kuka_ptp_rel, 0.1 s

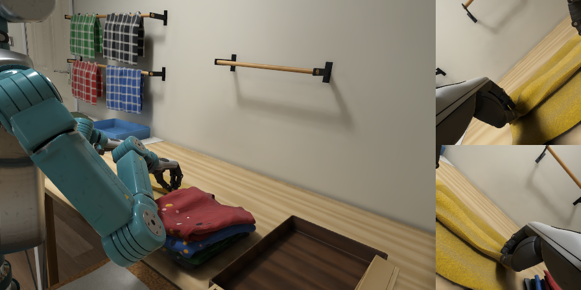R joints 37 33 -54 127 -6 -82 58, 499 -118 45, 31 2 -95, 95 7 31, 0, tips 15 42 123, 22 56 125, 5 55 125. L joints 35 28 -58 130 -16 -96 65, 470 115 45, 30 3 -95, -95 -12 -31, 2, tips 16 -40 123, 21 -57 125, 4 -57 125. Torso joints 219. Base. Camera -33 -836 462, 68 67 -28, 72 -69 8

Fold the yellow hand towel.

R: PTP_REL {A1 0.52, A2 -0.22, A3 0.43, A4 -0.11, A5 1.72, A6 -0.80, A7 -0.46}
R: GRIP(9.6)
R: SET_thumb({thumb_x -0.5, thumb_y -3.7, thumb_z 0.6})
R: SET_index({index_x 0.5, index_y 2.6, index_z 0.6})
R: SET_middle({middle_x 0.0, middle_y 1.3, middle_z 0.1})
L: PTP_REL {A1 0.41, A2 -0.38, A3 0.61, A4 -0.12, A5 1.55, A6 -0.92, A7 -0.67}
L: GRIP(0.0)
L: SET_thumb({thumb_x -0.4, thumb_y 5.2, thumb_z 1.6})
L: SET_index({index_x 0.2, index_y -3.4, index_z 1.0})
L: SET_middle({middle_x 0.0, middle_y -2.4, middle_z 0.2})
